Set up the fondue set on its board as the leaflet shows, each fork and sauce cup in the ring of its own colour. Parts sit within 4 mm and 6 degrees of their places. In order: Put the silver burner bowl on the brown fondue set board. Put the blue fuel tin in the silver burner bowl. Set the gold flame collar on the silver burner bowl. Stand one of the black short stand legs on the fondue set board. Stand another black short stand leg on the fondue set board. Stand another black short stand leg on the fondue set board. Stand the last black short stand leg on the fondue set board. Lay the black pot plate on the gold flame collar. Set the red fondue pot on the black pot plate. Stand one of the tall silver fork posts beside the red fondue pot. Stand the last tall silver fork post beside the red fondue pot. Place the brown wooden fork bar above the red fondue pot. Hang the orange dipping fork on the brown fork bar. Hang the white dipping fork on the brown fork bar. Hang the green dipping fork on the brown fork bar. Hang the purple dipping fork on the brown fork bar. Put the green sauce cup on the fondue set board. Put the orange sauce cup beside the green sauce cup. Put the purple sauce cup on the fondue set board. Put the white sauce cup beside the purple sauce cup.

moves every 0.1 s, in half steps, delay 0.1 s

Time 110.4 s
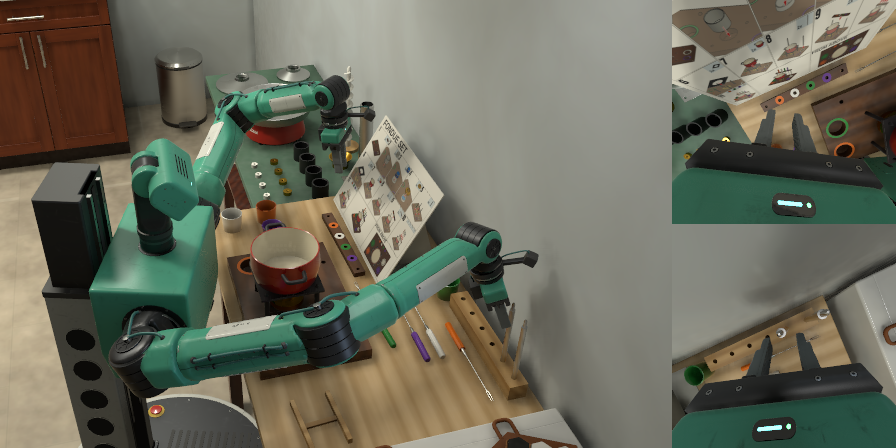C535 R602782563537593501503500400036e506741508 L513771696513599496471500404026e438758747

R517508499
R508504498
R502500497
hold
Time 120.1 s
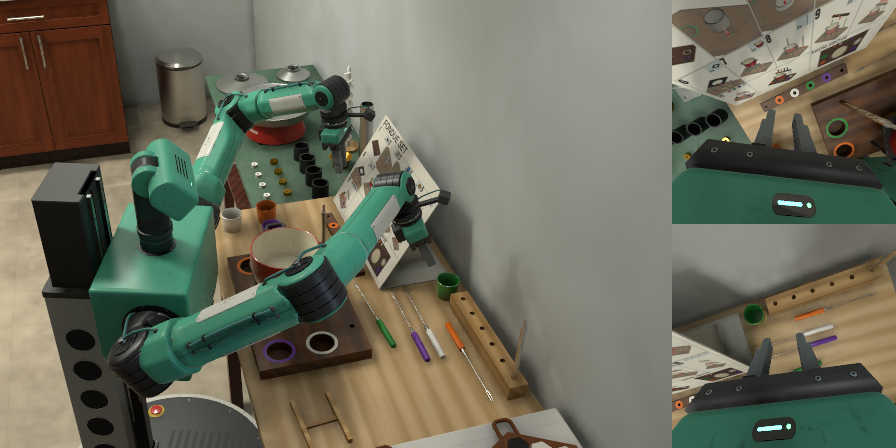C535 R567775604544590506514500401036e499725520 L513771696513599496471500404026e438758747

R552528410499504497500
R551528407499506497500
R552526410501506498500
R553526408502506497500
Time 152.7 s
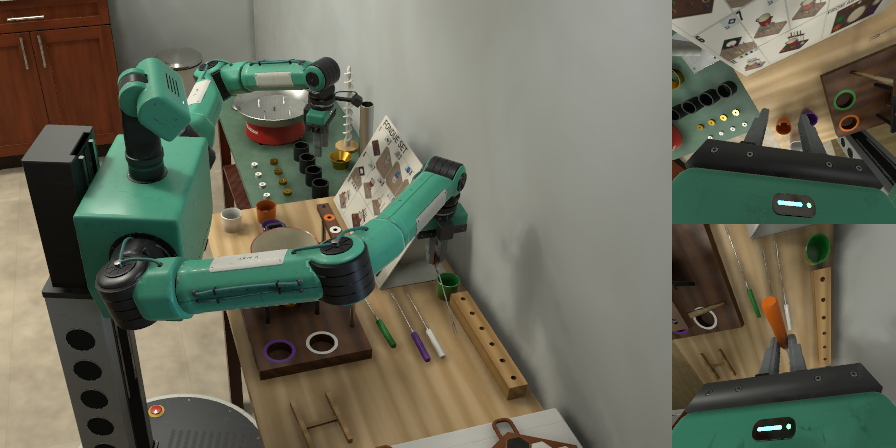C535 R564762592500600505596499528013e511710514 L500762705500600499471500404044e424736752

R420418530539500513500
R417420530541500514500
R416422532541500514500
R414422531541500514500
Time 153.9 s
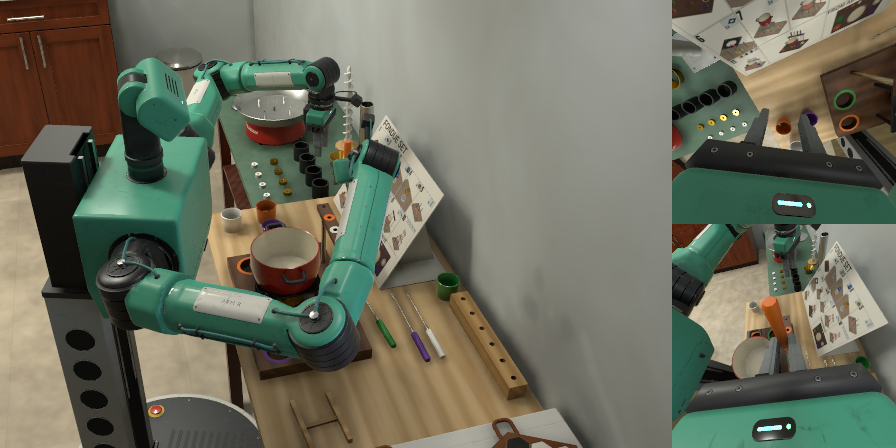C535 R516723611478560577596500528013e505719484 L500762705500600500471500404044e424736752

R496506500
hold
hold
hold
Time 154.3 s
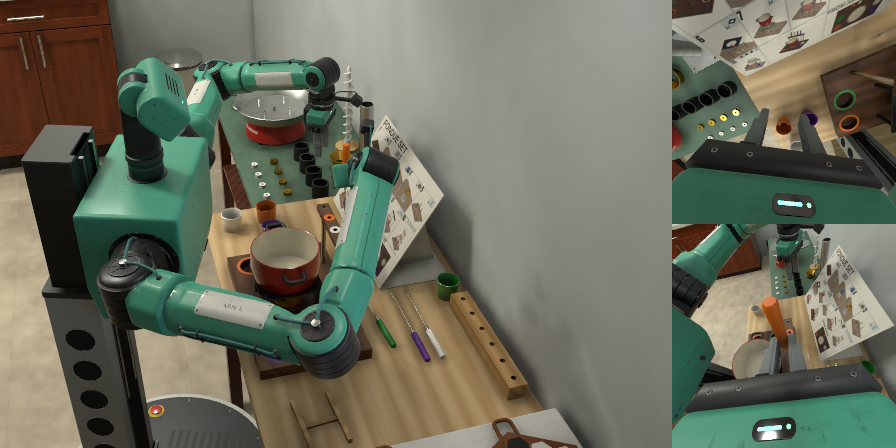C535 R516724611477558578596500529013e505722483 L500762705500600500471500404044e424736752

R499500497
hold
R498500499
R498500499
hold
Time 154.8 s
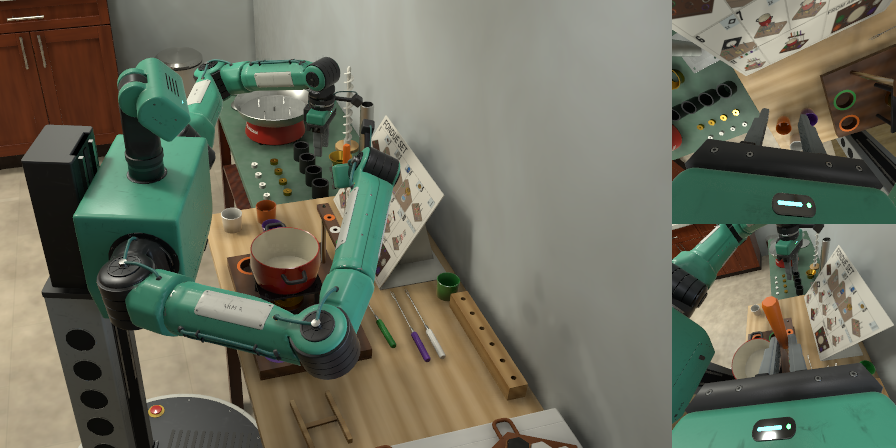C535 R516724611477558578596500528013e505722483 L500762705500600500471500404044e424736752

hold
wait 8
R492498509
R490498524
R485498543
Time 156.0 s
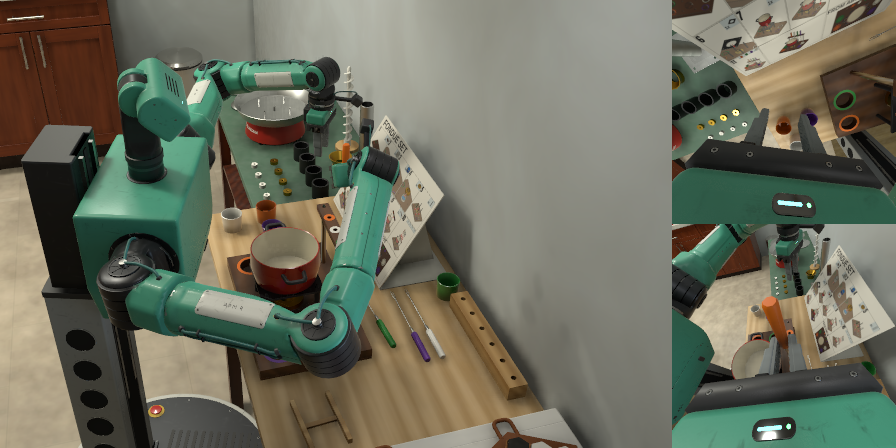C535 R515724613477558578596500528013e505722484 L500762705500600500471500404044e424736752

R482500555502500501500
R479500560
R478500562
R478500562
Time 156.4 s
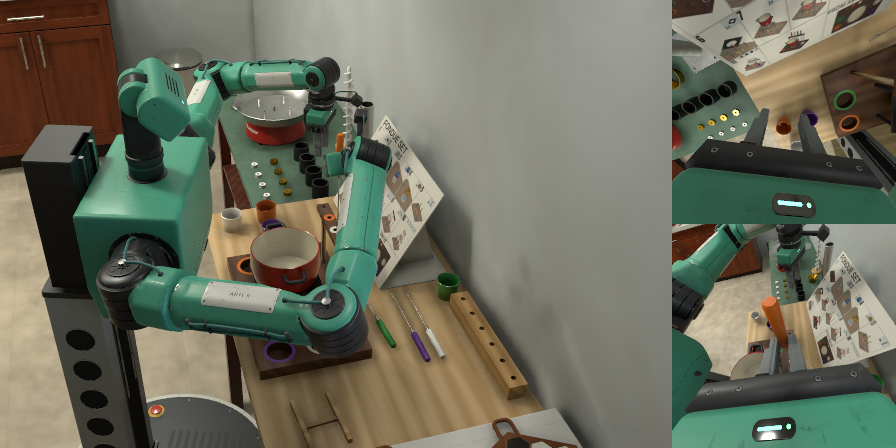C535 R512725625476557579596501529013e508720493 L500762705500600500471500404044e424736752

R479500560
R484502549
R487502536
R490504520
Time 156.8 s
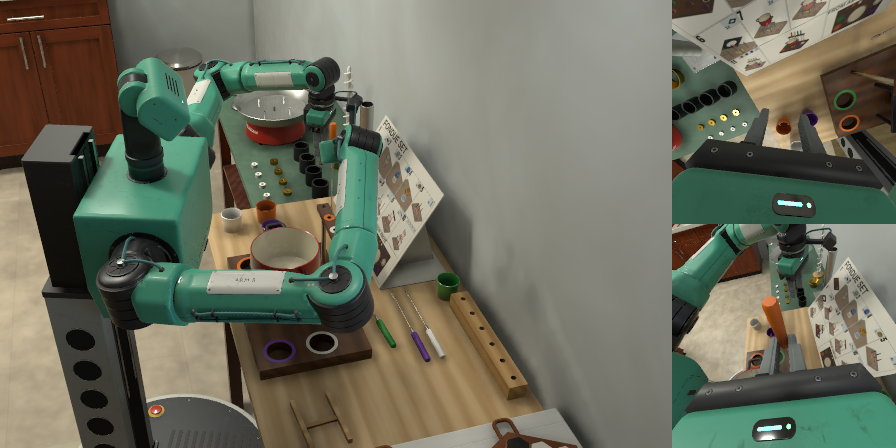C535 R508726638476557579596501529013e511716504 L500762705500600500471500404044e424736752

R496506507
hold
R497502498
R497500498
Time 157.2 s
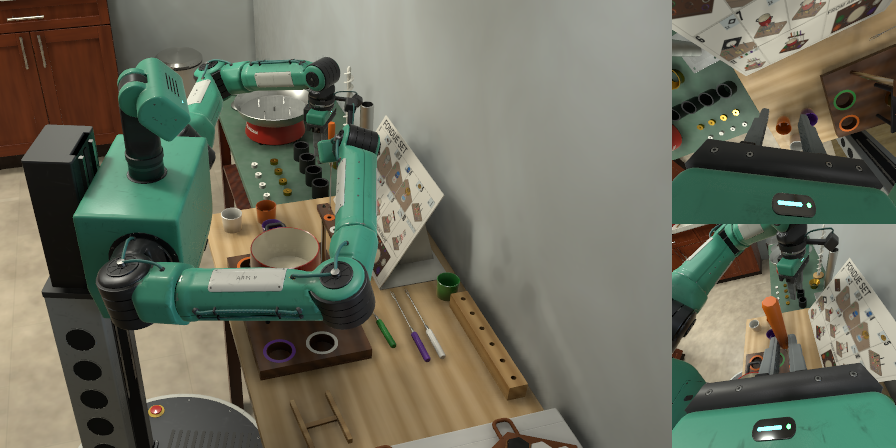C535 R508727640476557579596500528013e512716506 L500762705500600500471500404044e424736752

hold
hold
R498502496
R498508496
R497510498
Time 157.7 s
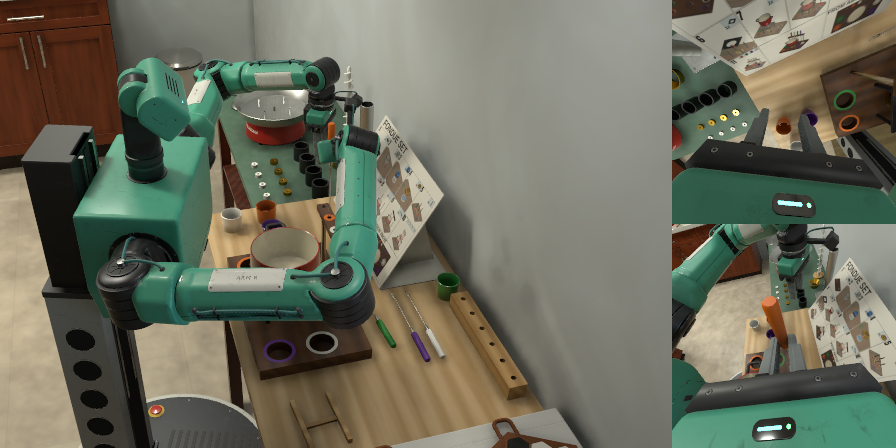C535 R508727640476557579596500528013e512716506 L500762705500600500471500404044e424736752

R497510498
R497508498
R497498498
R498498499
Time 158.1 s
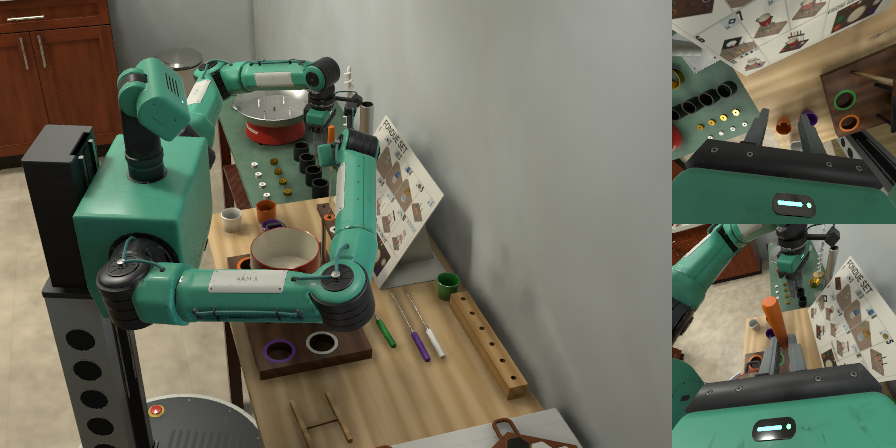C535 R508729640476557579596500528013e512717506 L500762705500600500471500404044e424736752

hold
hold
hold
hold
R498494496
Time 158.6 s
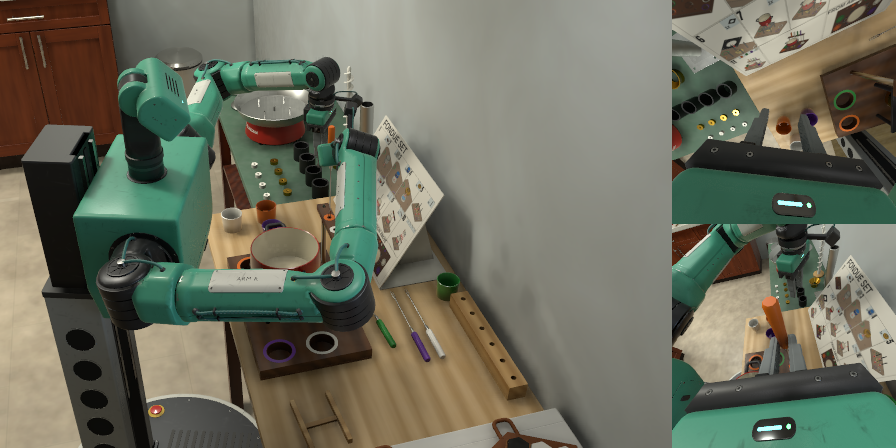C535 R508729640476557579596500528013e512717506 L500762705500600500471500404044e424736752

R498490496
R497492493
R496496491
hold
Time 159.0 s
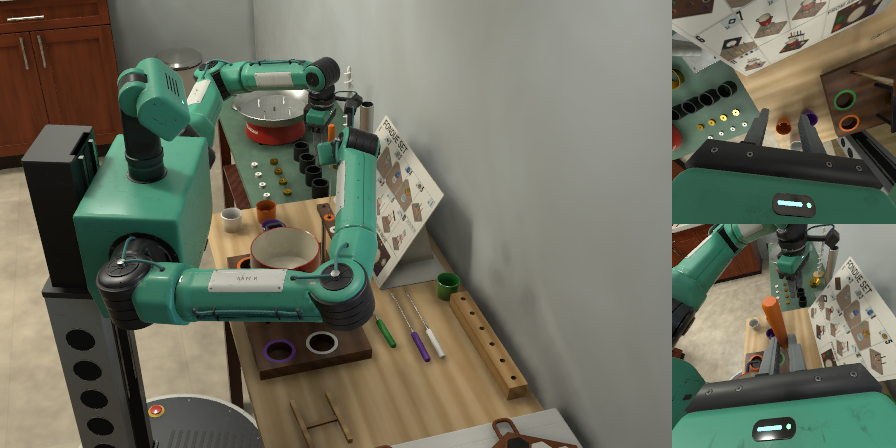C535 R508728639476557579596500528013e512717506 L500762705500600500471500404044e424736752

hold
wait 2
R497502498
R498508496
R498510496
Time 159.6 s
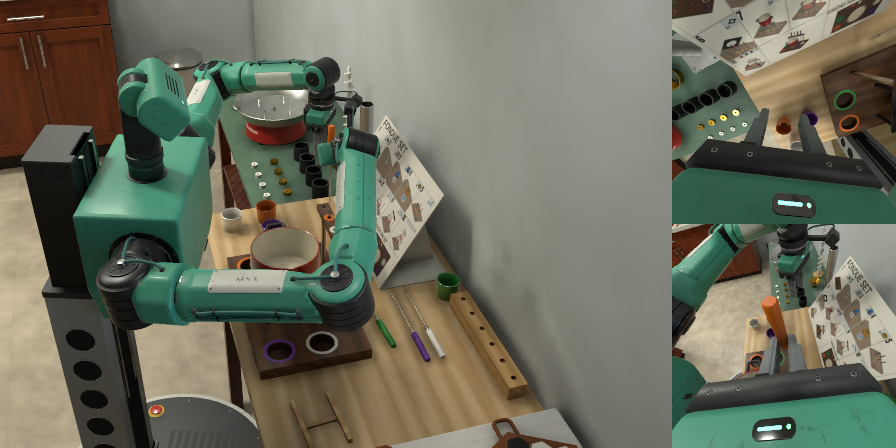C535 R508728639476557579596500529013e512717505 L500762705500600500471500404044e424736752

R498510499
R498498499
hold
hold
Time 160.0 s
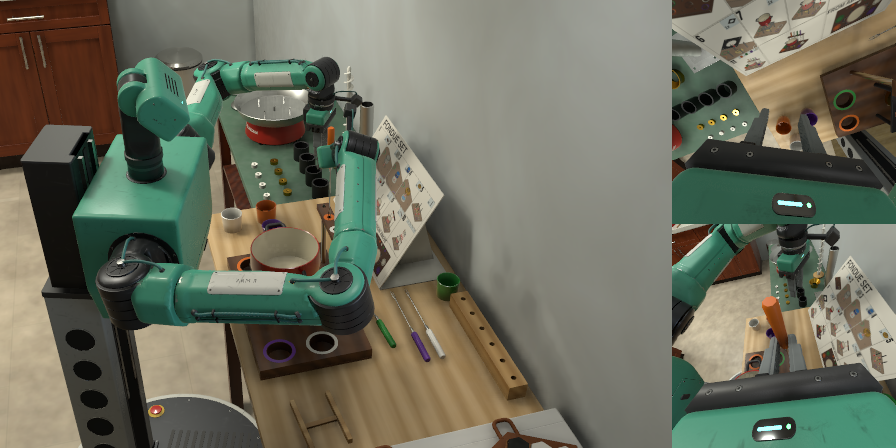C535 R508729638476557579596500529013e512718505 L500762705500600500471500404044e424736752

hold
hold
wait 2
R497494501
R495490504
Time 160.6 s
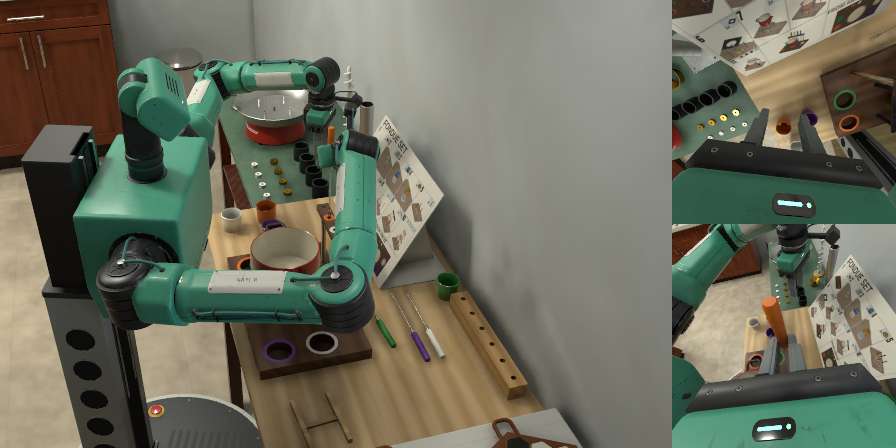C535 R508729639476557579596500528013e512717505 L500762705500600500471500404044e424736752

R493492507
R493496507
hold
hold
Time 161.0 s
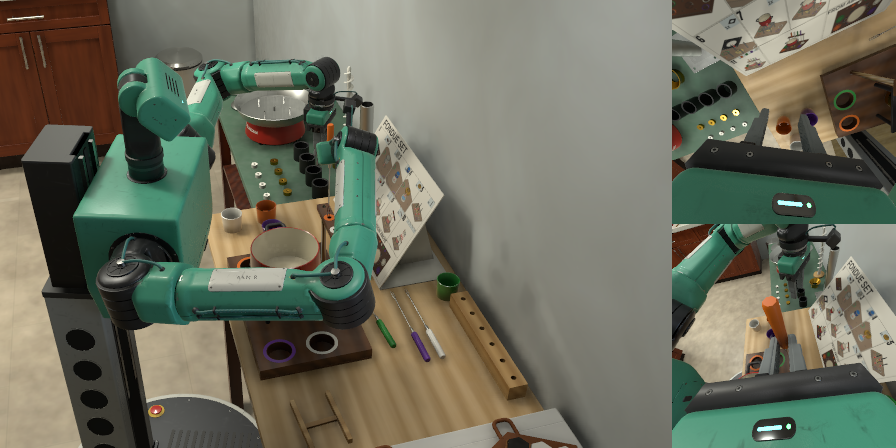C535 R507728640476557579596501528013e512716507 L500762705500600500471500404044e424736752

hold
R498500499
R498504499
R497508498
R497510498
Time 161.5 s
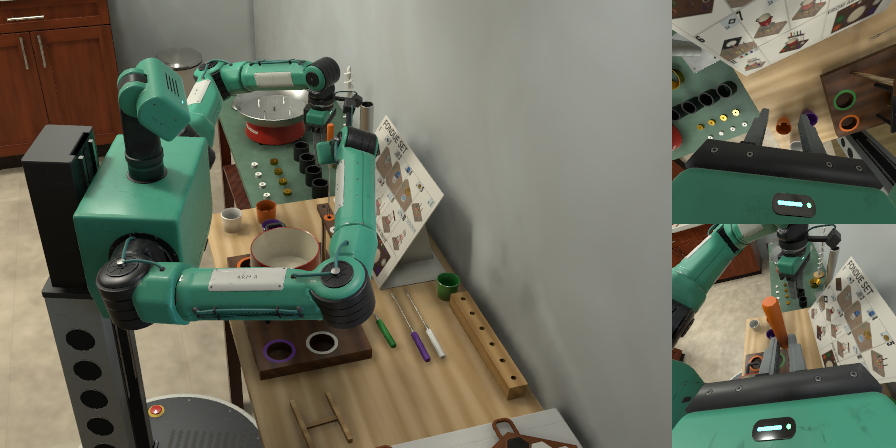C535 R507729641476557579596500529013e512716507 L500762705500600500471500404044e424736752

R497498498
hold
R498498499
hold
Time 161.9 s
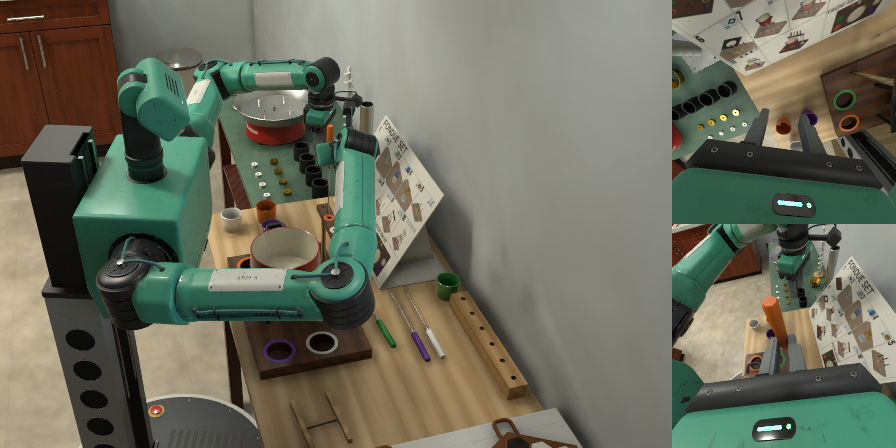C535 R507729641476557579596500528013e512717507 L500762705500600500471500404044e424736752

hold
hold
R498494496
R496490495
R497492493
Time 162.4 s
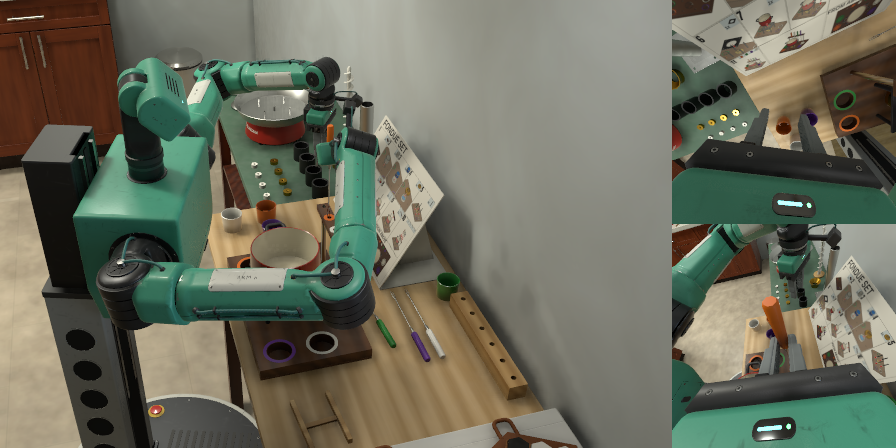C535 R507729640476557579596500528013e512716507 L500762705500600500471500404044e424736752

R495496492
R497498493
R498498496
hold
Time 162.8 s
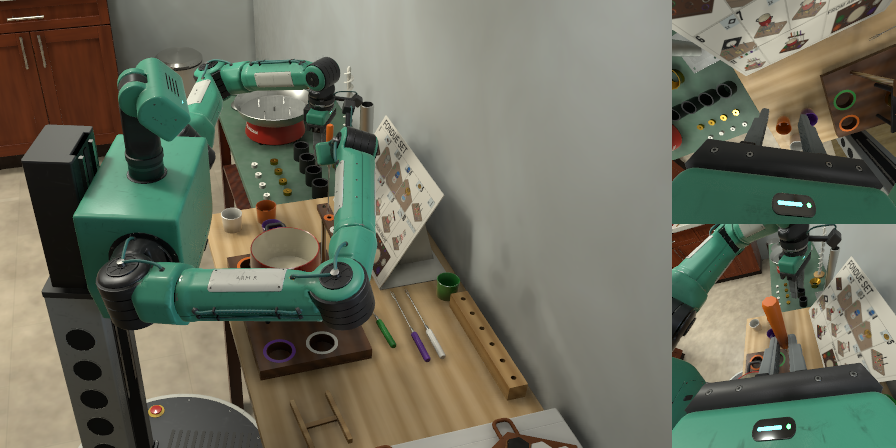C535 R507728639476557579596500529013e512716506 L500762705500600500471500404044e424736752

hold
R497500498
R497506498
R498510496
R499510497
R497498498
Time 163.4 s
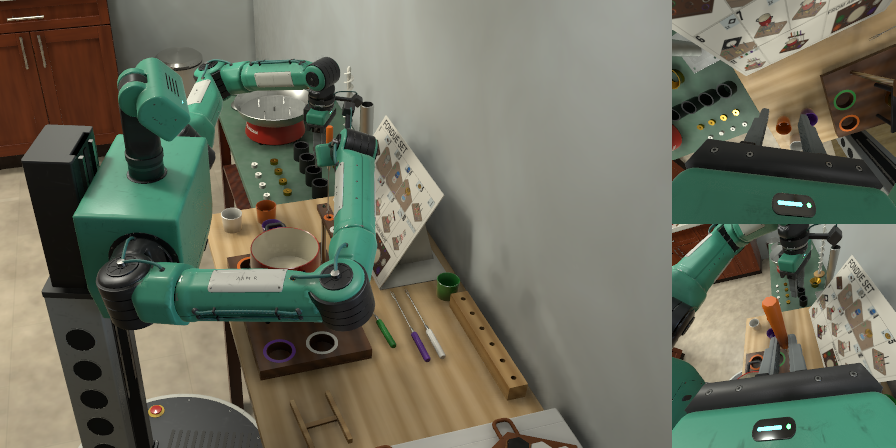C535 R507729639476557579596500528013e512717506 L500762705500600500471500404044e424736752

R498498499
hold
hold
hold
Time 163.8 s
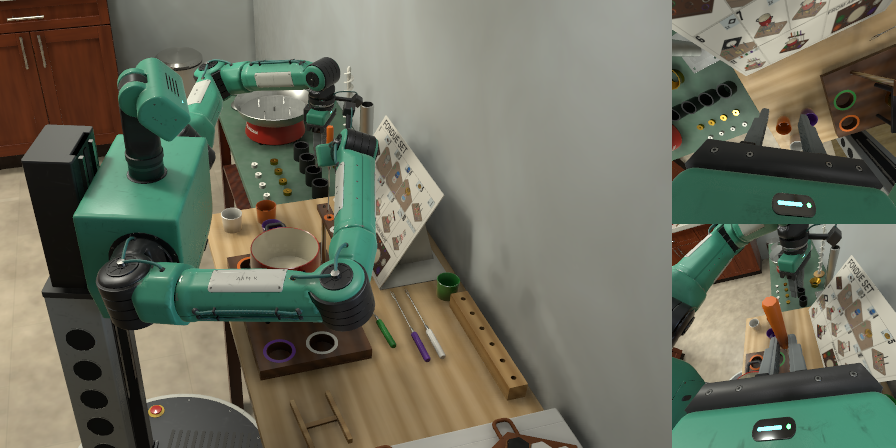C535 R507729640476557579596500528013e512717506 L500762705500600500471500404044e424736752

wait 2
R499494497
R501490498
R501492498
R503496499
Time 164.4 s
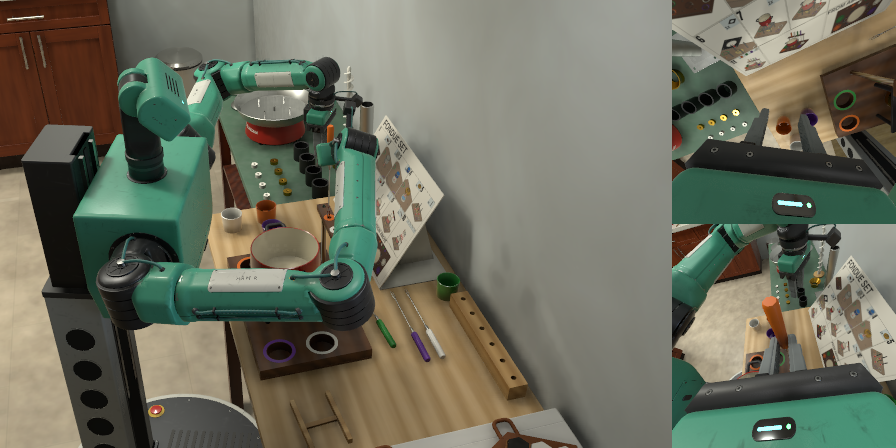C535 R507728640476557579596500528013e512716506 L500762705500600500471500404044e424736752

hold
hold
hold
R497500498
R497506498
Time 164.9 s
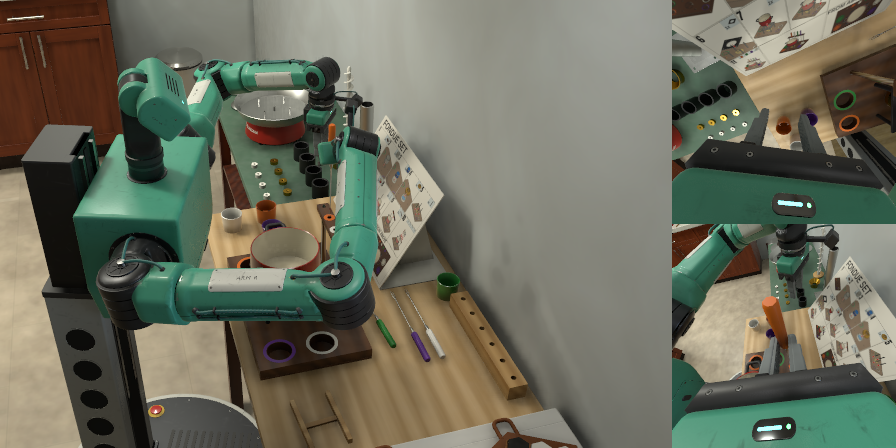C535 R508728640476557579596500529013e512716506 L500762705500600500471500404044e424736752

R497510498
R499510497
R497498498
R497498498
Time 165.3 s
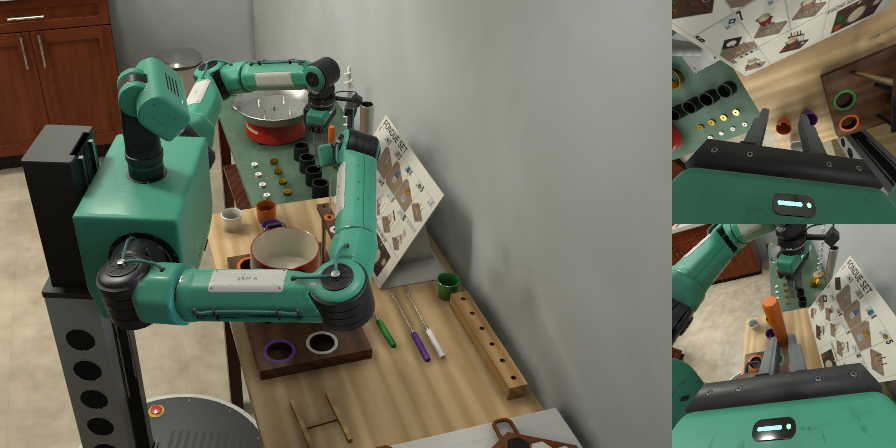C535 R508729640476556579596500528013e512717506 L500762705500600500471500404044e424736752

hold
hold
hold
hold
R498494496
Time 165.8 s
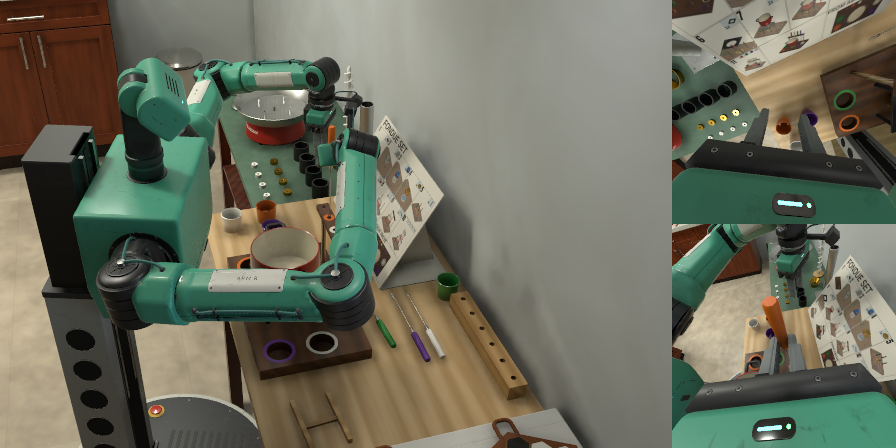C535 R508729640476557579596500528013e512717506 L500762705500600500471500404044e424736752

R496490495
R494492494
R494496491
hold
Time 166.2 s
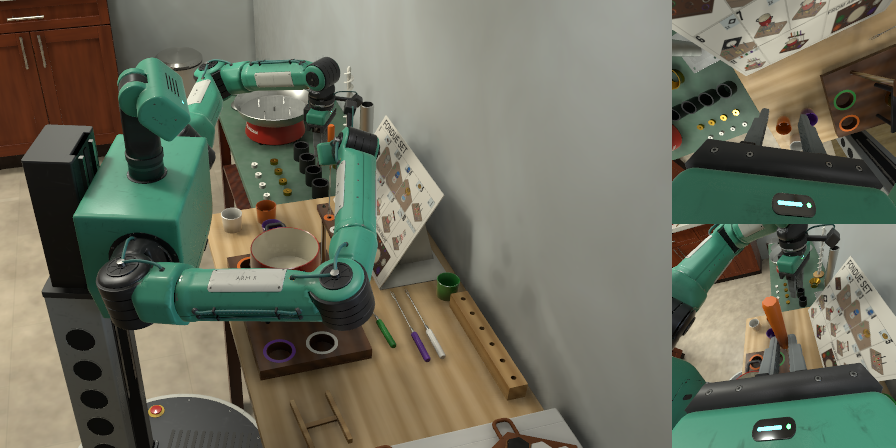C535 R507728639476557579596500528013e512716506 L500762705500600500471500404044e424736752

hold
R497498498
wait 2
R499504497
R499508497
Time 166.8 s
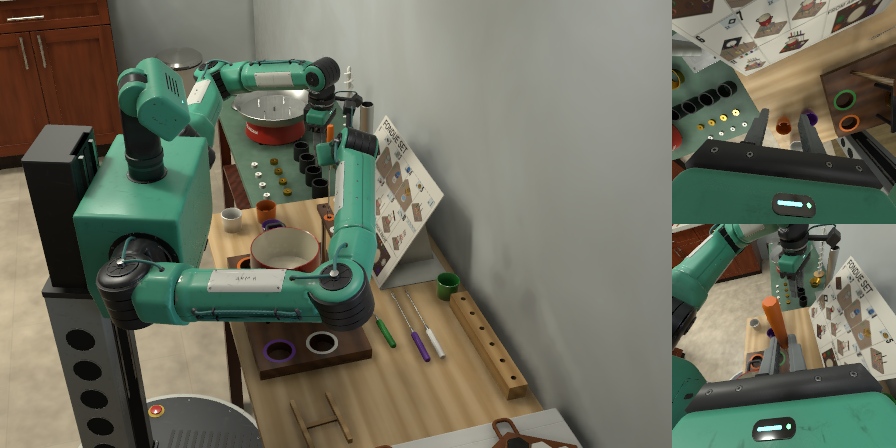C535 R507728639476557579596500529013e511716505 L500762705500600500471500404044e424736752

R497510498
R497508498
R498498499
R498498499
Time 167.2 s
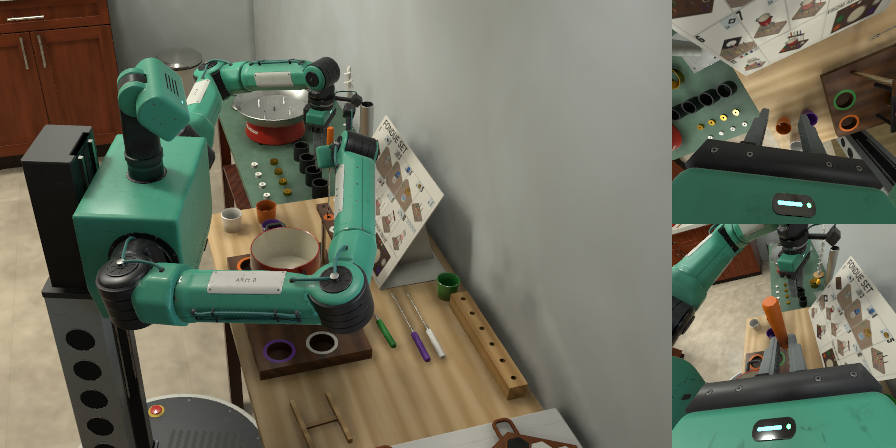C535 R507729638476556579596500528013e511717505 L500762705500600500471500404044e424736752

hold
hold
hold
hold
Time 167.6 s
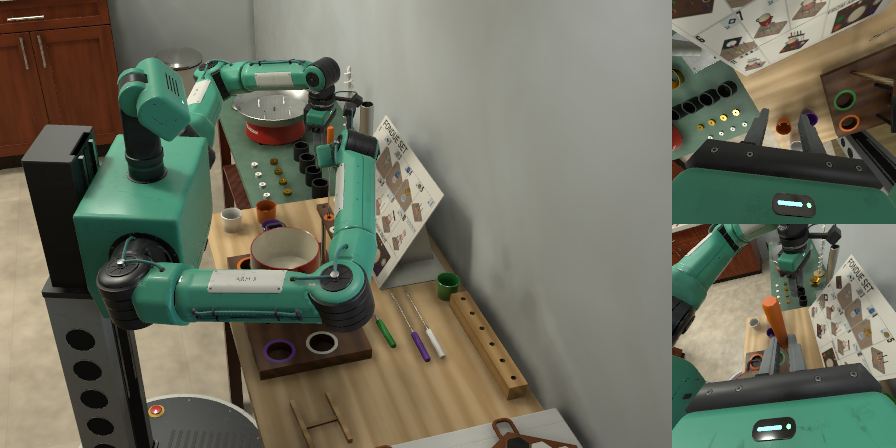C535 R507729639476557579596500529013e511717505 L500762705500600500471500404044e424736752

R499494497
R501490498
R503492499
R503496499
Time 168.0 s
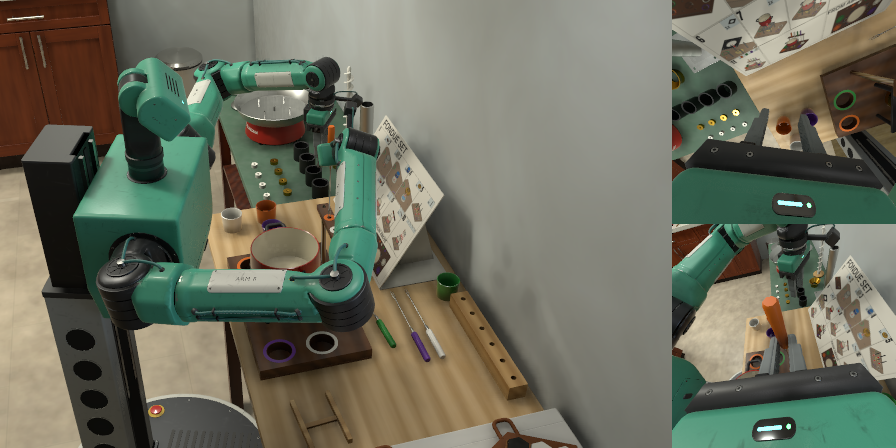C535 R508728639476557579596500528013e511716505 L500762705500600500471500404044e424736752

hold
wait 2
R497500498
R497506498
R497510498
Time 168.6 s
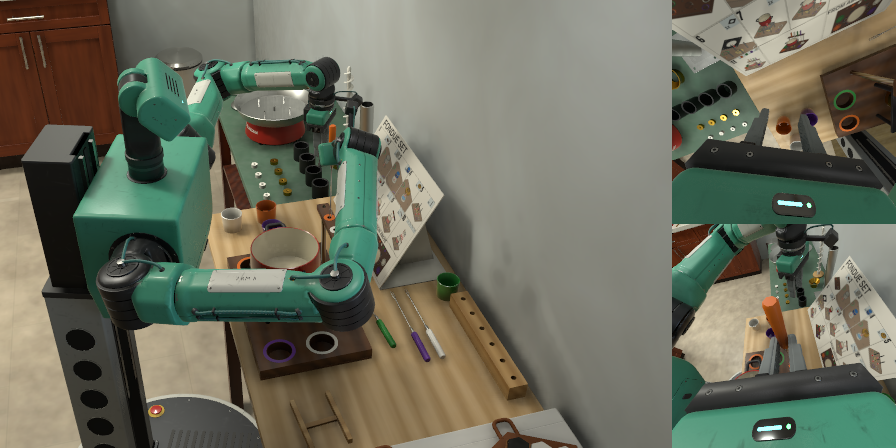C535 R508728639476557579596500528013e511716505 L500762705500600500471500404044e424736752

R499508497
R497498498
R498498499
hold
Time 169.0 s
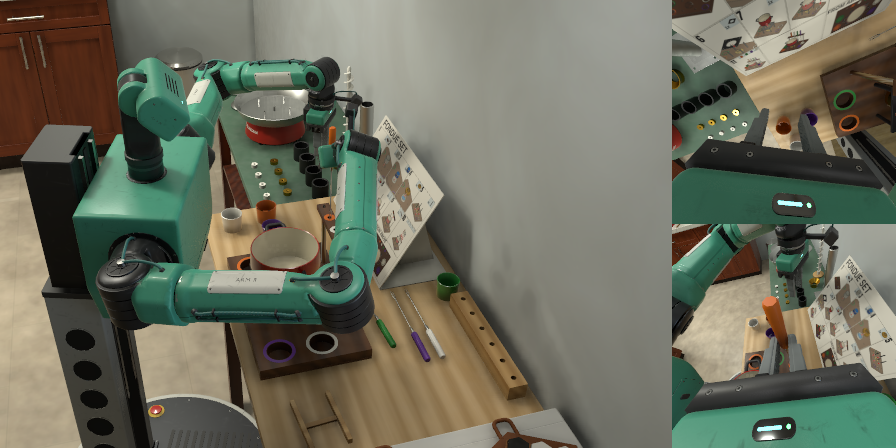C535 R508729639476557579596500528013e512717505 L500762705500600500471500404044e424736752

hold
hold
hold
R494494501
R491490504
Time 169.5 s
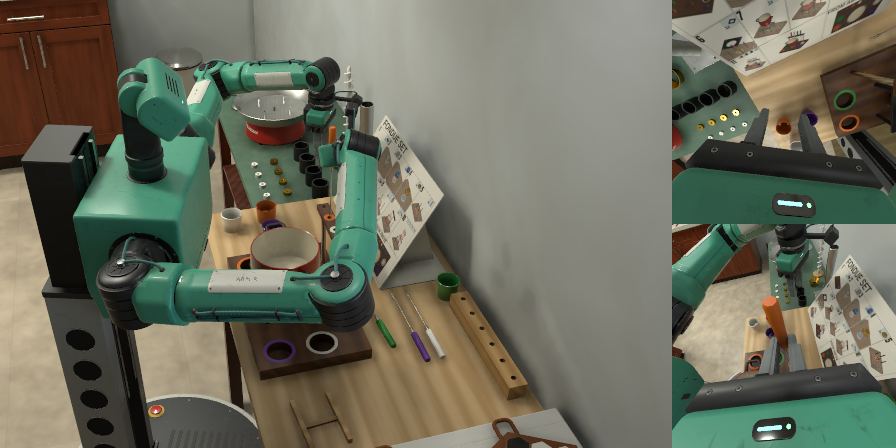C535 R508729639476557579596500528013e512717505 L500762705500600500471500404044e424736752

R488492504
R488496504
hold
hold
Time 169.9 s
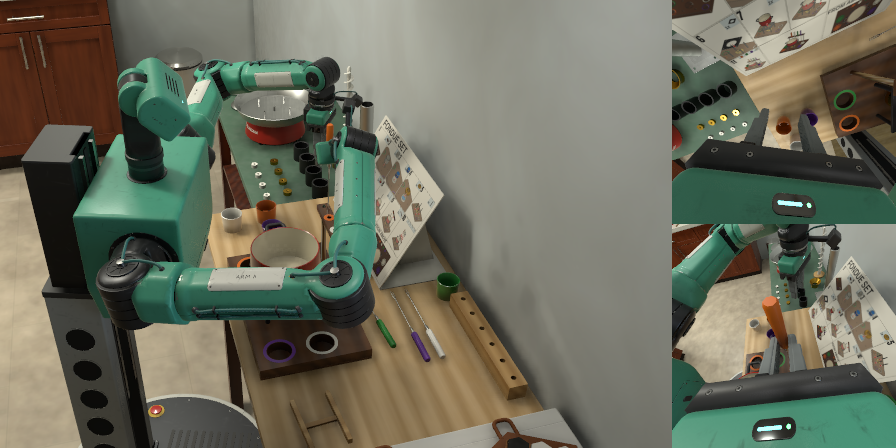C535 R507728640476557579596500528013e512715506 L500762705500600500471500404044e424736752

hold
R497500498
R497504498
R498508499
R498510499
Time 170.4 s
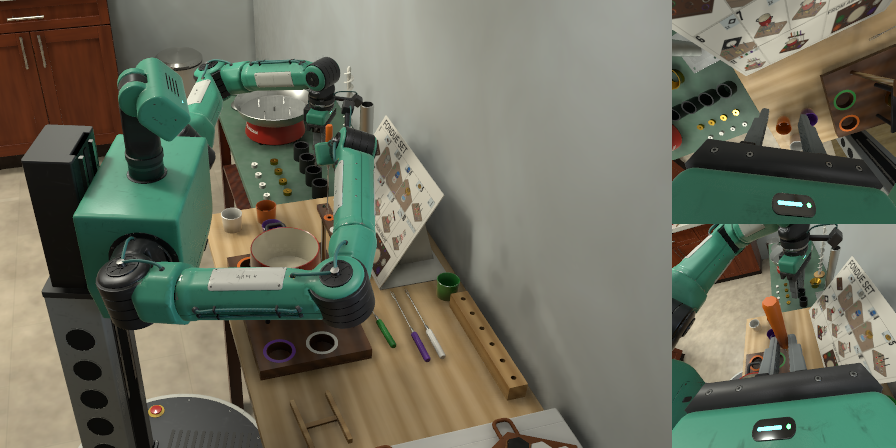C535 R506729640476557579596500528013e512716506 L500762705500600500471500404044e424736752

R497498498
hold
hold
hold
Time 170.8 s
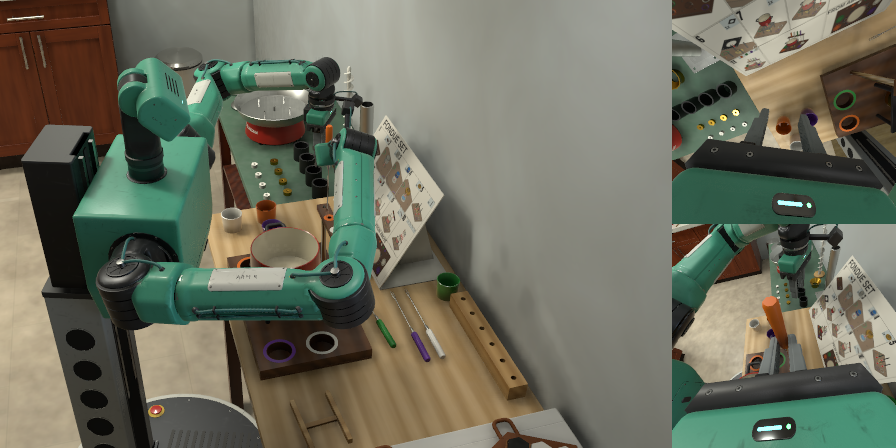C535 R506729640476557579596500528013e512716506 L500762705500600500471500404044e424736752

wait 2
R499498497
R501494498
R501490498
R503492499
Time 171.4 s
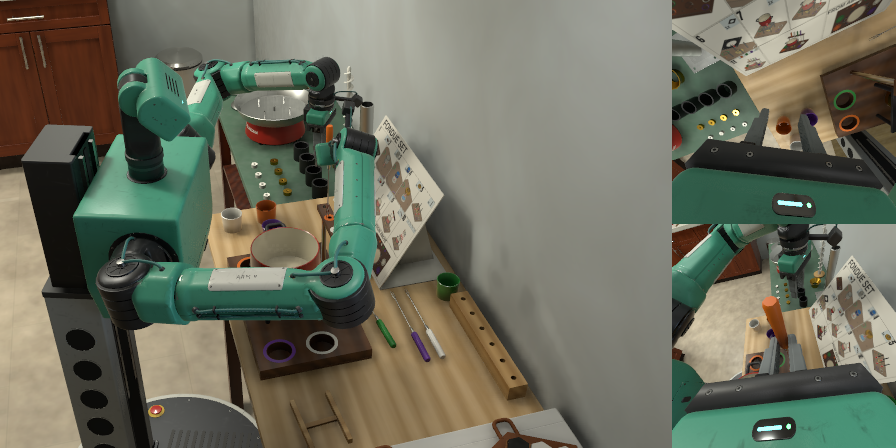C535 R507729640476557579596500528013e512716507 L500762705500600500471500404044e424736752

R503496499
R501498498
hold
hold
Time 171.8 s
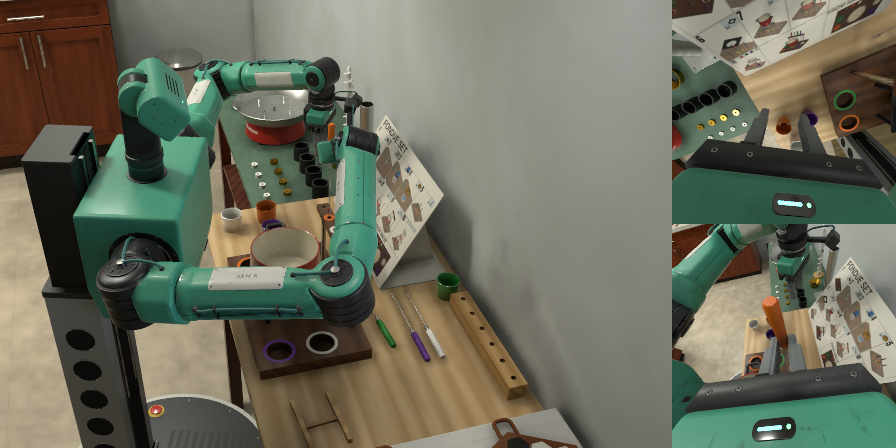C535 R508728641476557579596500529013e512716507 L500762705500600500471500404044e424736752

hold
R498502499
R498508499
R498510499
R498510496
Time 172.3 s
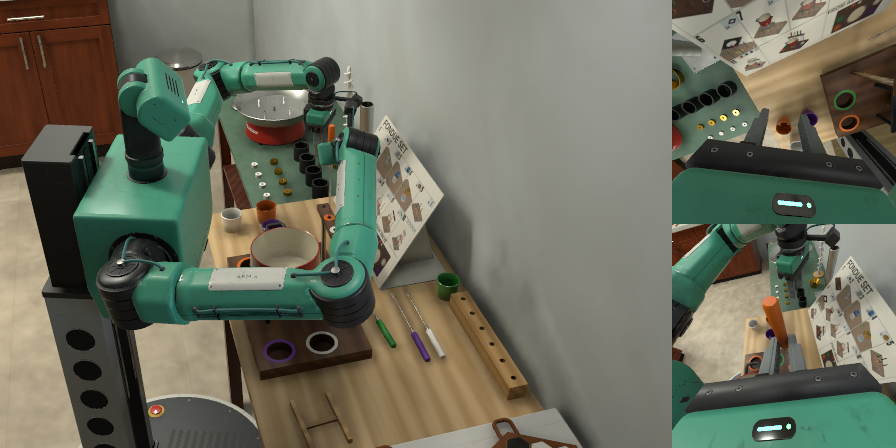C535 R508729641476557579596500529013e512716507 L500762705500600500471500404044e424736752

R498508496
R497508498
hold
hold
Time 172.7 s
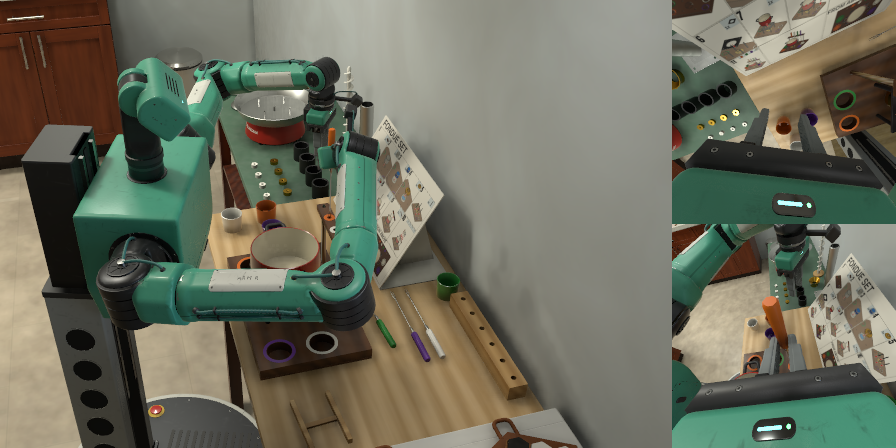C535 R508731641476557579596500528013e512717507 L500762705500600500471500404044e424736752

hold
R498512496
R498530496
R498552499
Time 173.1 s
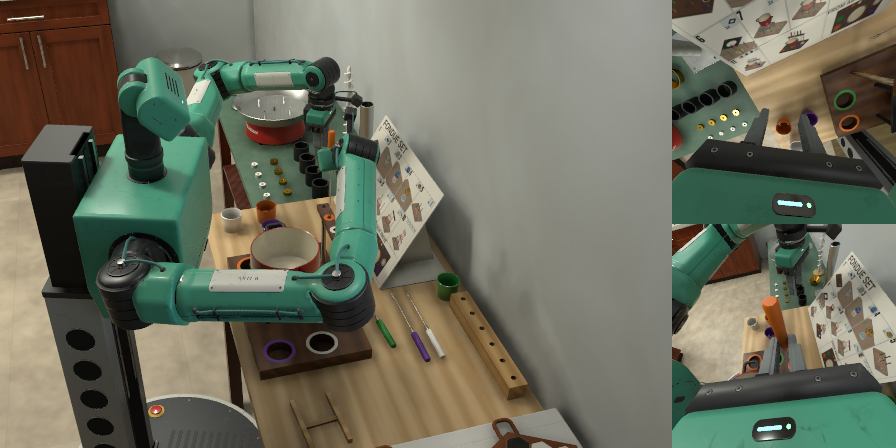C535 R508734641476557579596500529013e512718506 L500762705500600500471500404044e424736752

R498570499
R499578497
R499580497
R499580497
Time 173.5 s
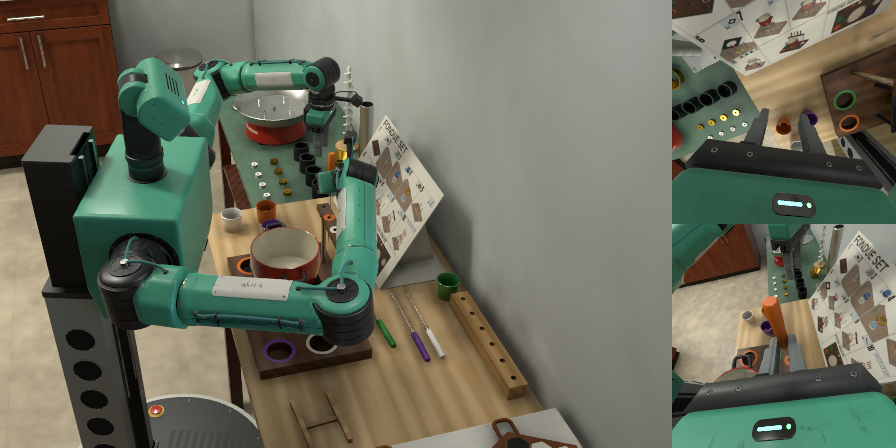C535 R508749641476557579596500529013e513725505 L500762705500600500471500404044e424736752

R498578499501502498500
R498564499
R499548497
R499530497
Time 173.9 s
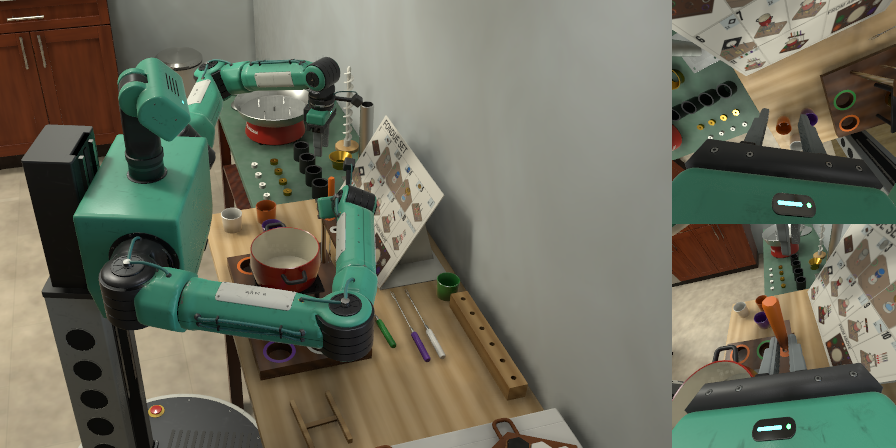C535 R508765641477557579596500528013e513734505 L500762705500600500471500404044e424736752

R497516498
hold
hold
hold
